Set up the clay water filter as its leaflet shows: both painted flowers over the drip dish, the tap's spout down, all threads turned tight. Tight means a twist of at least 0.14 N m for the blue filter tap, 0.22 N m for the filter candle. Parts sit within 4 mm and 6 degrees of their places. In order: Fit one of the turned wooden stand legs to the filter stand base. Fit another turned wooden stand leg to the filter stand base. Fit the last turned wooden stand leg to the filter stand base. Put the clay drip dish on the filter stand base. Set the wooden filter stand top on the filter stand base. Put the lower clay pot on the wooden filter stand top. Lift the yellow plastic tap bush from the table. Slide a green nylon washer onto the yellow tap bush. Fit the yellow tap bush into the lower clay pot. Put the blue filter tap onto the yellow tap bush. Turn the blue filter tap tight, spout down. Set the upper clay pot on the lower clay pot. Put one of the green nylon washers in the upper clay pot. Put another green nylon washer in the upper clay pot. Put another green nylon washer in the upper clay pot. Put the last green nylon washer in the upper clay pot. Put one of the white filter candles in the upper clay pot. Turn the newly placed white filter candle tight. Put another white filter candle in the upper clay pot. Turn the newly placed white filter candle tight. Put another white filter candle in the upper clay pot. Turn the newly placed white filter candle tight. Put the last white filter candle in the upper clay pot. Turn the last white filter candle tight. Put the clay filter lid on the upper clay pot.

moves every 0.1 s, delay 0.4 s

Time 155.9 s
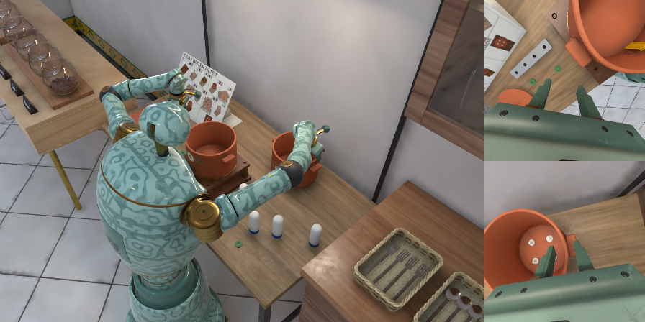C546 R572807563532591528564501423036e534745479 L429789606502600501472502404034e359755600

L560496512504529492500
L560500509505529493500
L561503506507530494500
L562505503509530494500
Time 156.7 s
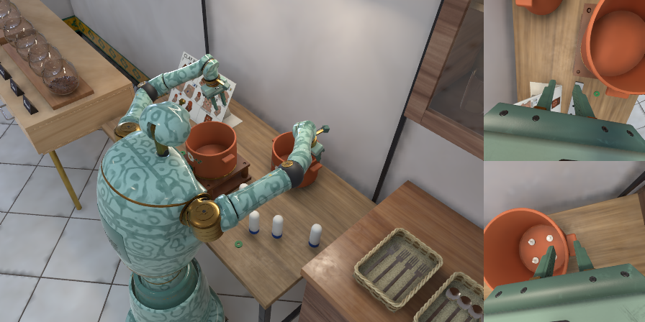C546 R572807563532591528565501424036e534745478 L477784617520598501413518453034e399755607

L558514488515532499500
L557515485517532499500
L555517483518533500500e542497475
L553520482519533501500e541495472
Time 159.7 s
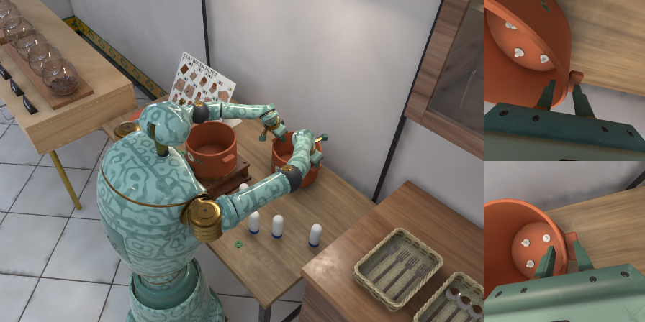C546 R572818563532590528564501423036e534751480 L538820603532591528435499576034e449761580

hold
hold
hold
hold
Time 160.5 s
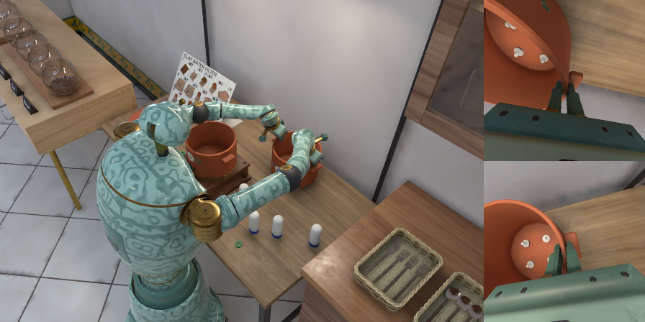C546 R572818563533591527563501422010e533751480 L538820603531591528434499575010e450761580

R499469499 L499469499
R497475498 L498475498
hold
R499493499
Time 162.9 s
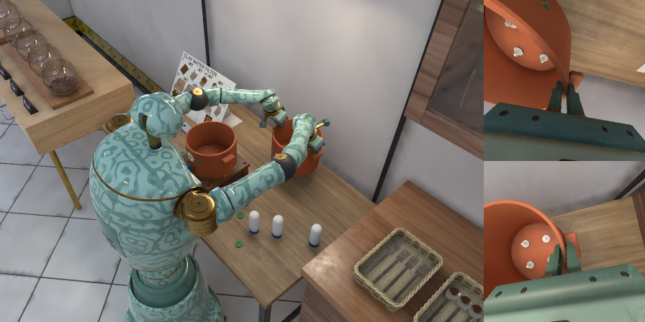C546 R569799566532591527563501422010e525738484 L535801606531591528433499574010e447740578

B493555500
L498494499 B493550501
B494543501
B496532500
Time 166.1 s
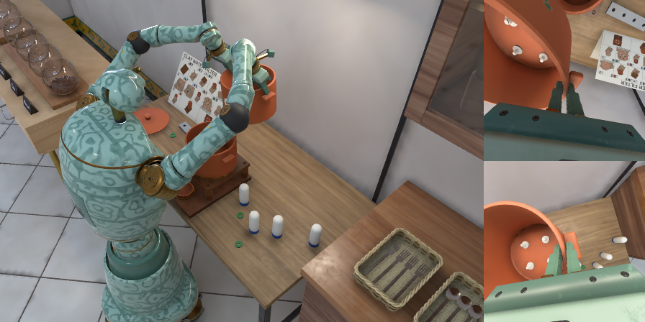C546 R514726569540590520559492420010e489691486 L482732610537590524433508574010e391697612

R454507487502496502500 L461503476502503502500e477495507
R455513488502496503500 L461507477502503502500e479497507
R457520491502496502500 L464514479502502502500e482501508
R460525493502496502500 L467520480e486505509
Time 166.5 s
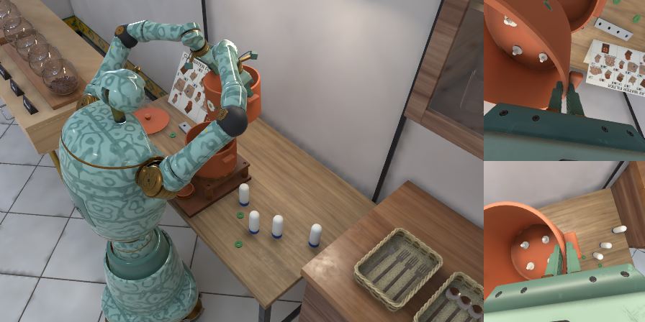C546 R497725561538590521559494419010e488688478 L465729602535590525433505574010e380693616

R468529497502496502500 L476525484501503501500e492508509
R477527500502496501500 L486524487e497508507
R486517502 L495515490
hold
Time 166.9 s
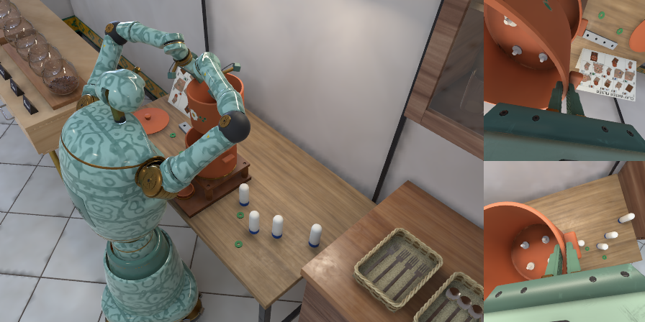C546 R482734555535590524560498420010e491690475 L450737596532590528432502573010e372694620

L502495492
hold
R493498504 L502497492
R493509505 L502508493500504499500
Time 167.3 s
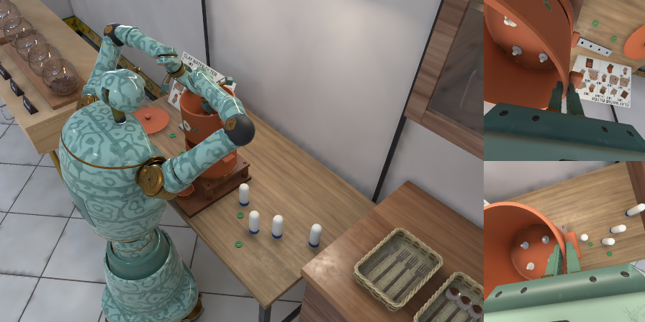C546 R478743554534591525560499420010e493693476 L445745594531591529432500573010e370697622

R492520505 L501519493501503499500
R491524505 L500524493
R492521505501497500500 L501520493
R492515504 L501515493
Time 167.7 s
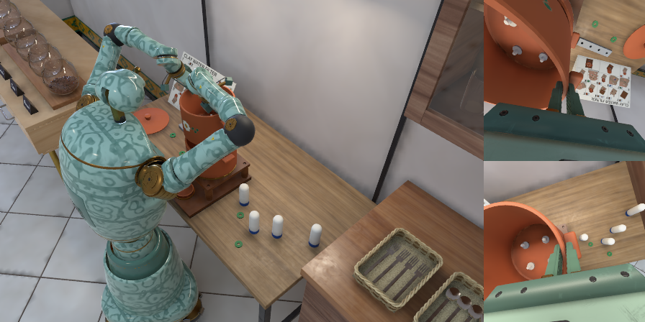C546 R478745554534590525560499420010e494694476 L445746594531590529431500573010e370697622

R493509504 L502509493
R493503504 L502503492
hold
hold
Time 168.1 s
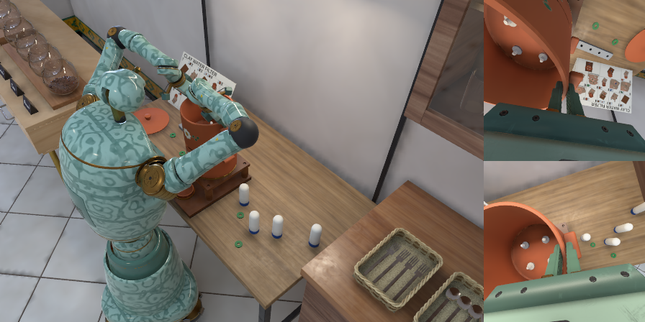C546 R478756554535590526561500420010e497699478 L444757594531590530431499573010e372702625

R494501504501497500524 L503501493500504499524
hold
hold
hold
hold
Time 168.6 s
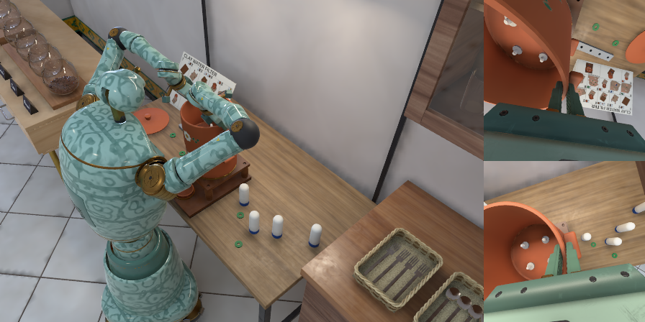C546 R478757554534590526561500421010e497700479 L444758594531590530431500573010e372702625

hold
R500486500 L500486500
R501469500 L499471501
R502454499501500501500 L492462505500501501500
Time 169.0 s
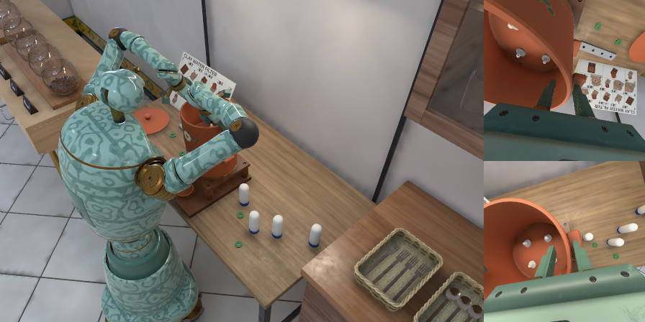C546 R476757555534590527563500422034e497700480 L445758593533590529434500575034e373703625

R506449497501502503500 L484466511499503502500
R520461490500505510500 L474491521499506504500
R533480483500507516500 L467519529498507506500
R535509474500509518500 L466537531498508506500
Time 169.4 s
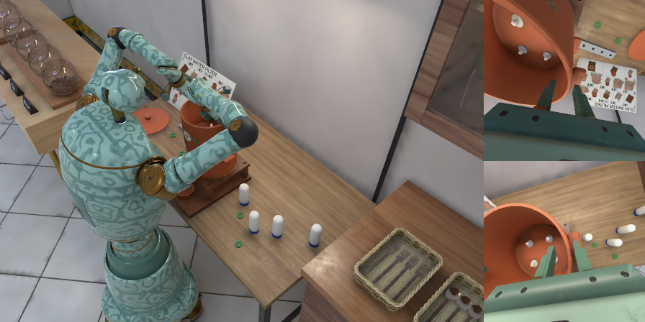C546 R476749556533590527563500422034e495695477 L445751593532590529434500575034e370699623

R529533467499510516500 L468543528498508506500
R519547464497510513500 L472549521499508506500
R512550463496509510500 L478553516499507505500
R508551463496508508500e506529466 L486557510498507505500
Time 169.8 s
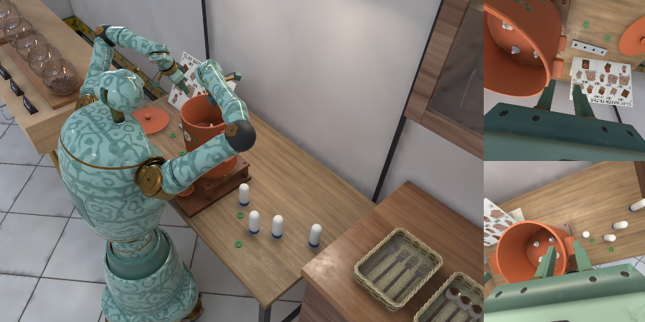C546 R486736551520594526556511418034e498699466 L433751603529593524441498580034e354705629

R505552462496508507500e502527466 L492559504498508505500
R501552461496507507500 L496561500498508505500
R499550461495507506500 L498560499498507504500
R496551460495506505500 L498560499497507504500
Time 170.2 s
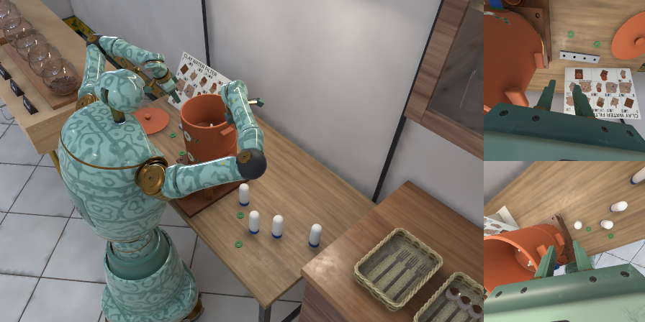C546 R495756536506598521541517411034e503713451 L422772612525595519451496587034e344719634

R495551460495506504500 L498560499497508504500
R493550460495505504500 L498560499498508504500
R492550461495505504500 L499560499498507503500
R491550462494505503500 L499556499498507503500e517524500
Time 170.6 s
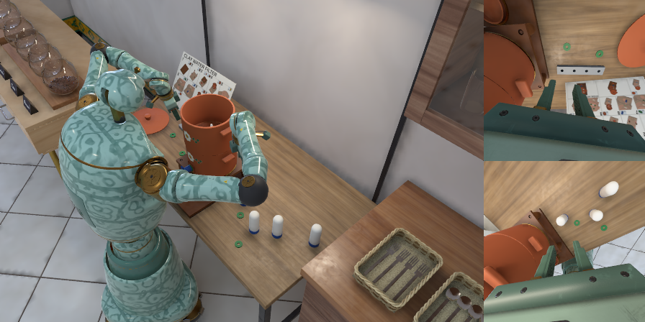C546 R496778519498599514530514406034e502726437 L421799612519597513461496592034e347730636

R491551462494504503500 L499552499498507503500e517523499
R490551463495503502500 L500542499498505502500e513518499
R490552466496503502500 L500532499498504501500
R491551471496503501500 L500517500
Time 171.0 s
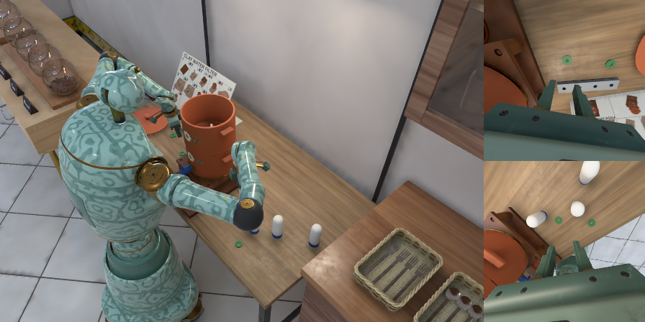C546 R494800503493599508522509403034e498736425 L420824612514599507472497596034e354741637

R493550476496502501500 L500506500
R495542485e502513504
R497533492
R499518497500501500500
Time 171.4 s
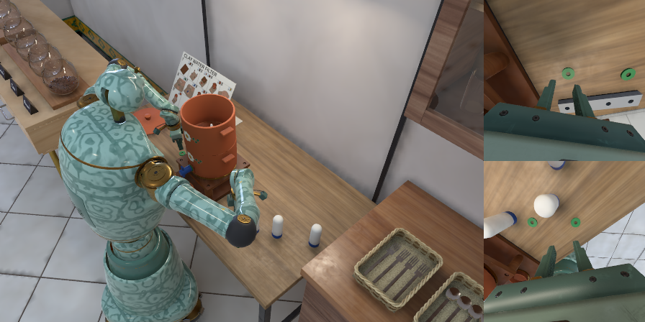C546 R490823488490600501517503401034e494742420 L420841611511599503480499598034e359747637

R500506499
R499500500500500500500
hold
R500499500
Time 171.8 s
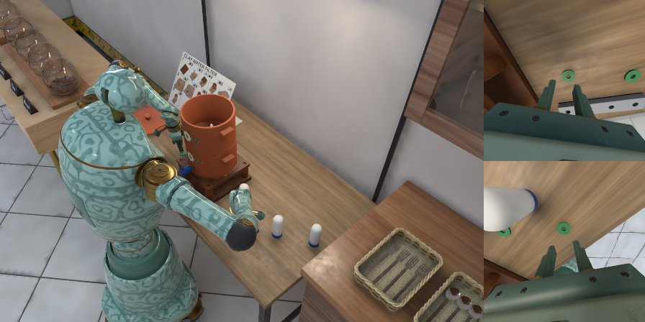C546 R489840482489599498516500401034e495747422 L420842611512599503480499598034e359748637

hold
L499499500
hold
hold
hold
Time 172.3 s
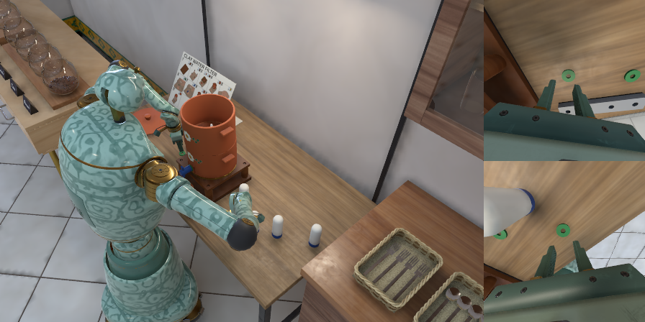C546 R488840482489599498515500401034e495747422 L420842611512599503480499598034e359748637

R505512500500499500512 L500512504500501500512
R510524500501498500500 L500524508500502500500
R508530499 L500529506500502500500
R503526499 L500525502
R499516499 L499515500
R499505500
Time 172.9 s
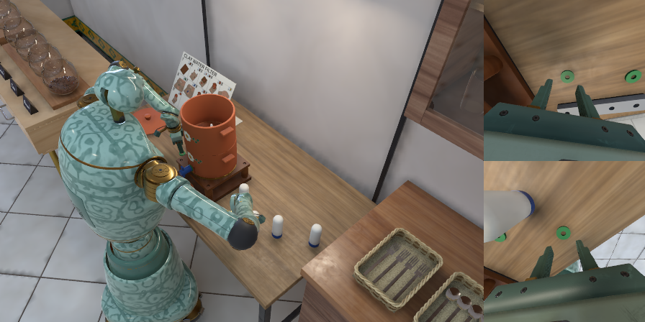C546 R490846482489599498517500401046e496748424 L419847613512599503481499598046e359750636

L500500500
hold
hold
hold
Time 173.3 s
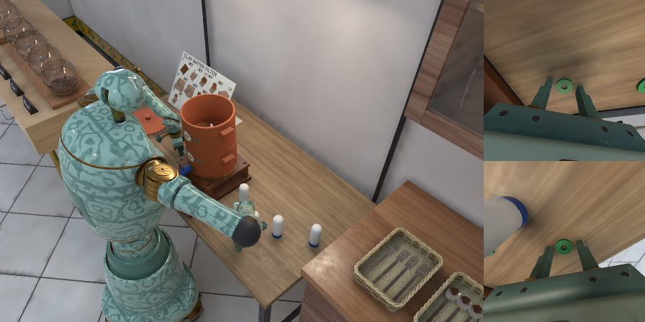C546 R491853482489599498517500401046e498751427 L419854614512599503482499598046e361754635

R500500500500500500480 L500500500500500500481
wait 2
L500500500500500500494
R500500500500500500492 L500500500500500499493
L500500500500500499504
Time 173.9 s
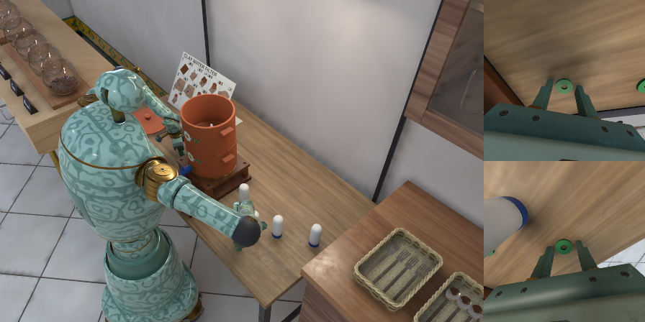C546 R491853482489599498517500401031e498751428 L419854614512599503482499598030e361754635

L500500500500500500500
hold
hold
hold
hold
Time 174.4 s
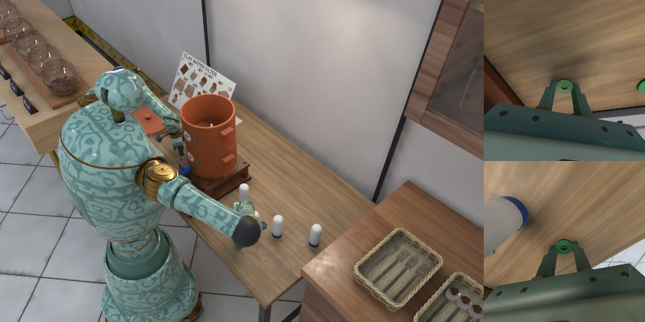C546 R491853482489599498517500402031e498751428 L420854614512599503482500598030e361754635

hold
hold
R500500501
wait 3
R500484500 L500487500
R500466500500499500500 L500474500
R499451499500498500500 L499468499
R500442499500498500500 L499472499
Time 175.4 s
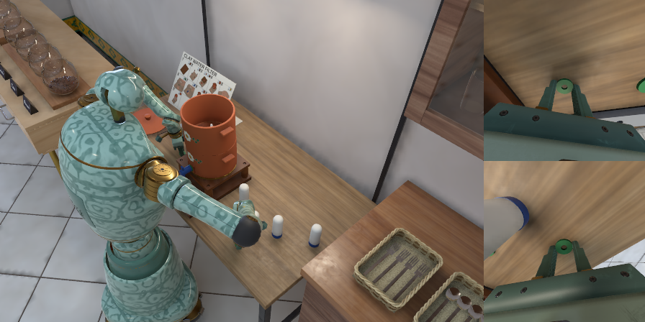C546 R491853483489599498517500402031e498751428 L420854614512599503482499598030e361754635

R500437499499498500500 L500482500
R500436499499497501500
R499435500499497501500
R498436502499496500500
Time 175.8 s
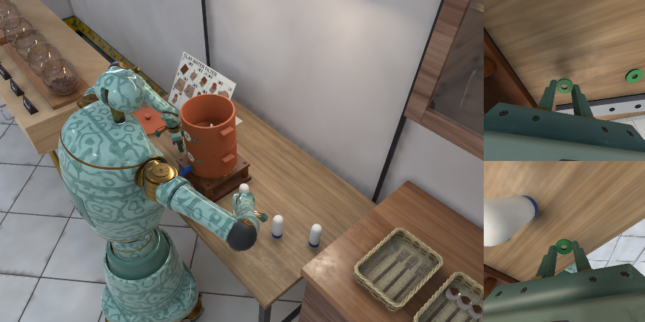C546 R492834482490600499519501402031e493745419 L420842614512599503482499598030e358747637

R495437509499494500500
R492441517500492501500
R488446529500489501500e524480529 Le500500500
R485451538500486501500
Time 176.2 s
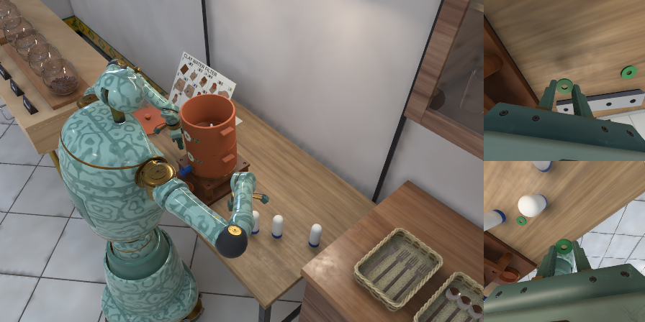C546 R491807482491600498523500403031e487741412 L420841614512599503482499598030e357747637

R483456544499484500500
R481460547500483500500
R481461548501483500500
R481461548501483501500
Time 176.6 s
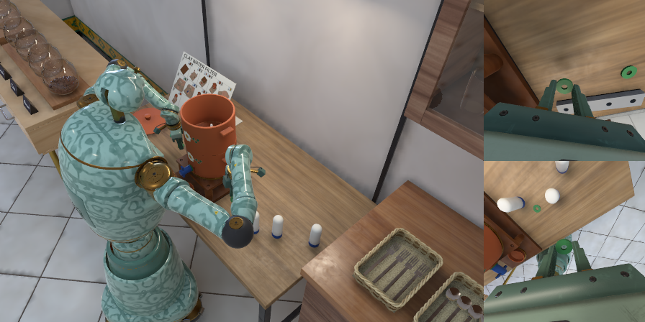C546 R487783493491600497538500407031e495733423 L420841614512599503482499598030e357747637

R480461548500483501500
R480461549500483500500e500466559
R481461548500483500500
R481461549500482501500
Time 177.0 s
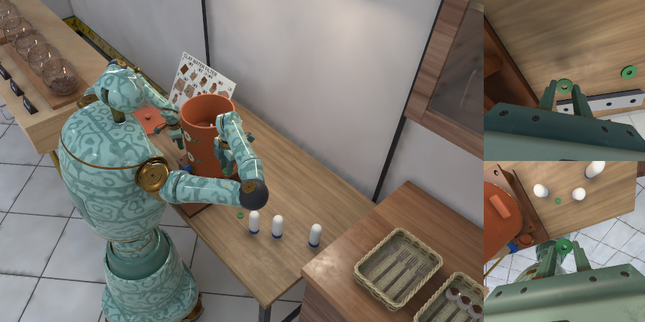C546 R478767513492600494559500419031e504721447 L420841614512599503482499598030e357747637

R481462548500483501500
R481462549501483500500
R480465550501482500500
R479474549500482501500
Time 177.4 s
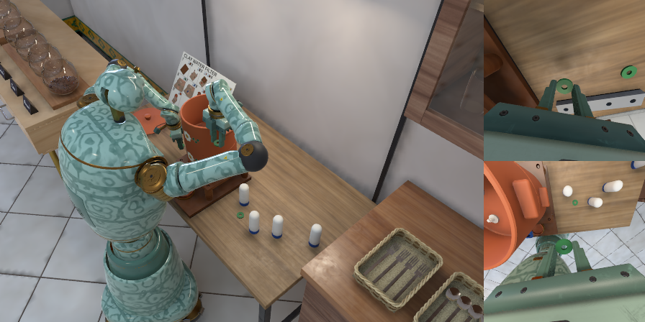C546 R470750533494599492577500437031e502707471 L420841614512599503482499598030e357746637

R483505540500484501500
R490536527500488500500
R496550513
R498551504501498501500
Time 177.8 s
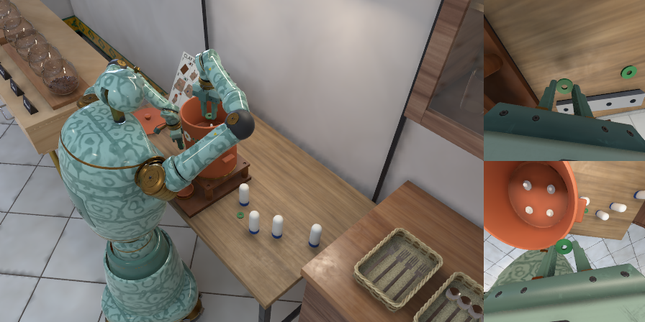C546 R461736553495599489591500458031e490696493 L420841614512599503482499598030e357746637

R499551500
R499549499
R499543499
R500534499
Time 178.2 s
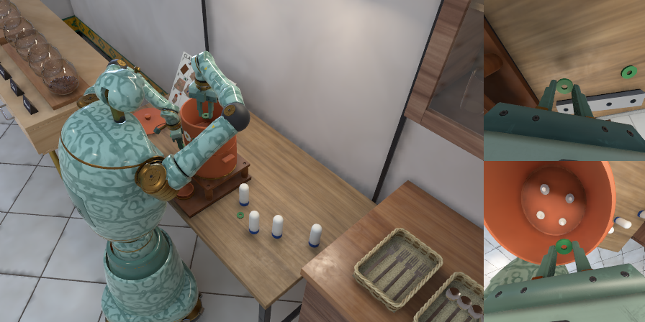C546 R459754561496599489595500468031e492705501 L420841614512599503482499598030e357746637

R500519499
hold
R499500500
hold
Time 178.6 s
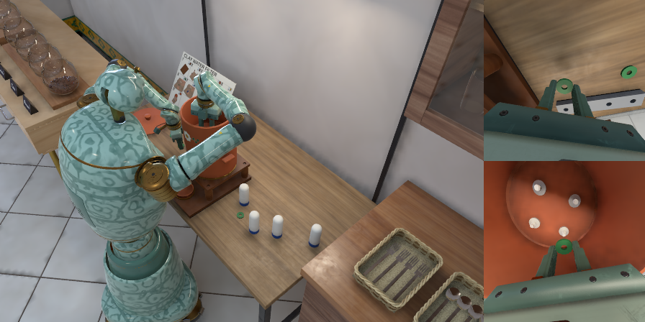C546 R459773561496599489595501468031e496716503 L420841614512599503482500598030e357746637

hold
hold
R500511498
R499522497
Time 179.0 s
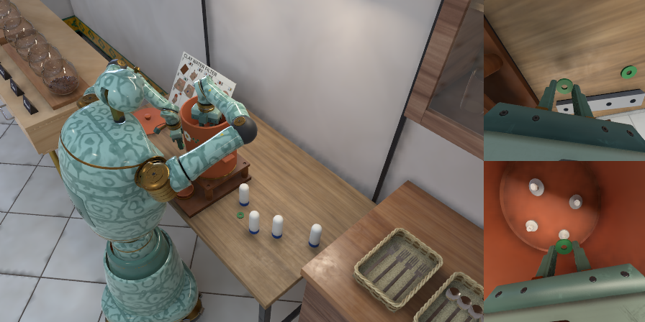C546 R459774561496599489595501468031e496717503 L420841614512599503482499598030e357746637

R500524498
R500518499
R499514500
R499513499
hold
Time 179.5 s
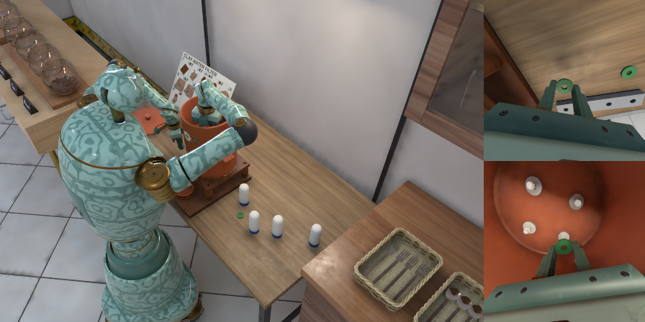C546 R459780560496599489595501468031e497722503 L420841614512599503482499598030e357747637

R500502500
hold
hold
R500500499500500500510
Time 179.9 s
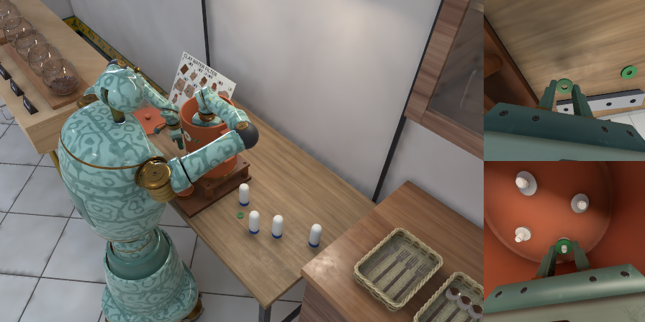C546 R459787560496599489595501468031e498725504 L420841614512599503482499598030e357746637

R500500499500500500508
hold
hold
hold
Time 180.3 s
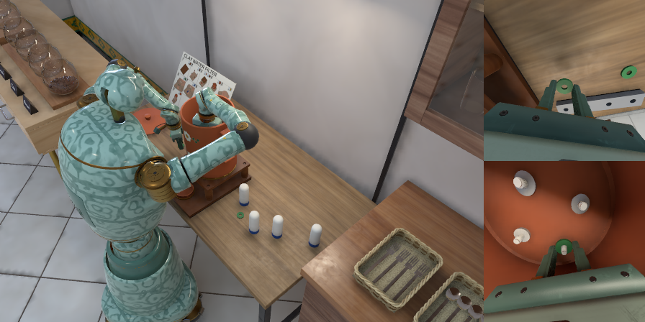C546 R459787560496599489595501468040e498725504 L420841614512599503482499598030e357746637

hold
R499484500 L500484500500497500500
R499468500 L500467500500493500500
R499457500 L499451500500489501500
R500455499 L499444499500487501500
R500452499 L500438500499486501500
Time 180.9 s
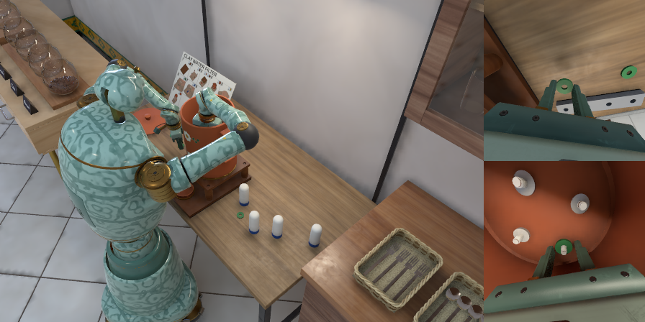C546 R459786560496599489595501468039e498723504 L420840614512599503482499598030e357745637

R500452499 L499437499499486501500
R499451499 L499436499500487501500
R502451496 L499437500500487501500
R511454484500502499500 L500436500499486501500
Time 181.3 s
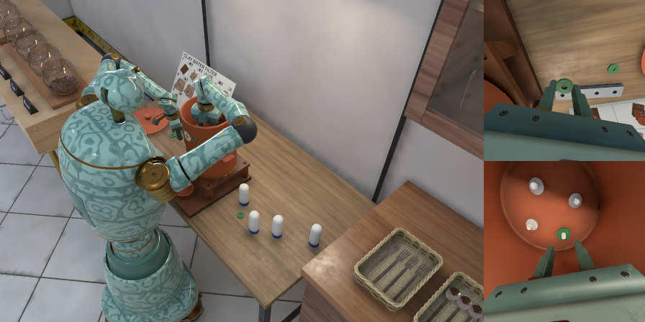C546 R459768560496599489595501468039e495712501 L420819614512599505466500594030e351735637

R521462470500503499500 L500436499500486501500
R531483459500503500500 L500436499500486501500
R536504452500503500500 L501436499500486501500
R538517450499504500500 L505437497500485501500e507467489
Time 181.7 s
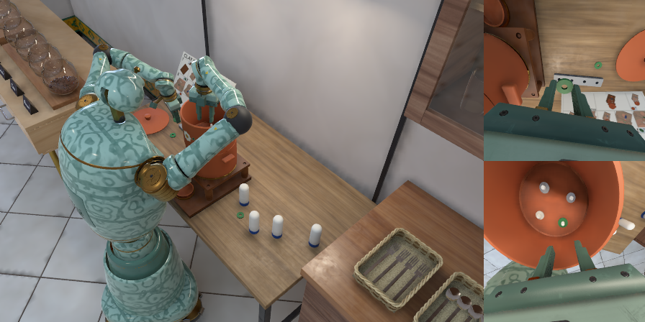C546 R459748559496599489595501468039e491700496 L420792614511599506448500585030e347724635

R538521450499504500500 L511441493500485501500e515465487
R536526451499504500500 L526456482500485500500
R533532455499504500500 L542472472500485500500
R527544465499504500500 L551482468501485500500
